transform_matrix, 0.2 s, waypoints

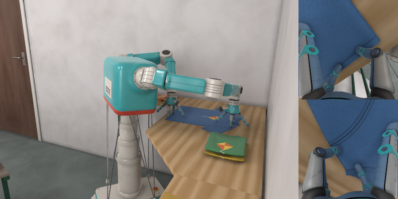R 541 -344 14, 0 -1 -100, 73 68 -1, 49, tips 0 -32 123, 93 0 111, 0 31 123, -92 0 112. L 279 -60 14, 0 -1 -100, -73 -68 0, 50, tips 0 31 123, 93 0 111, 0 -32 123, -96 0 108. Base. Camera -419 -1432 564, 35 89 -28, 93 -37 0
right matrix: -0.679 0.734 -0.001 0.541 0.734 0.679 -0.008 -0.344 -0.005 -0.006 -1.000 0.014; gripper: 0.049; thumb: 0.000 -0.032 0.123; index: 0.093 0.000 0.111; middle: 0.000 0.031 0.123; ring: -0.092 0.000 0.112
left matrix: 0.685 -0.729 0.002 0.279 -0.729 -0.685 -0.006 -0.060 0.006 0.002 -1.000 0.014; gripper: 0.050; thumb: 0.000 0.031 0.123; index: 0.093 0.000 0.111; middle: 0.000 -0.032 0.123; ring: -0.096 0.000 0.108
base: 0.000 0.000 0.000

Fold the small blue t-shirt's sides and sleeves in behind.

right matrix: -0.679 0.734 -0.005 0.540 0.734 0.679 -0.011 -0.345 -0.004 -0.011 -1.000 0.011; gripper: 0.045; thumb: 0.000 -0.027 0.123; index: 0.096 0.000 0.108; middle: 0.000 0.027 0.123; ring: -0.096 0.000 0.108
left matrix: 0.685 -0.729 0.000 0.278 -0.729 -0.685 -0.005 -0.060 0.004 0.004 -1.000 0.012; gripper: 0.044; thumb: 0.000 0.026 0.123; index: 0.097 0.000 0.108; middle: 0.000 -0.027 0.123; ring: -0.097 0.000 0.109
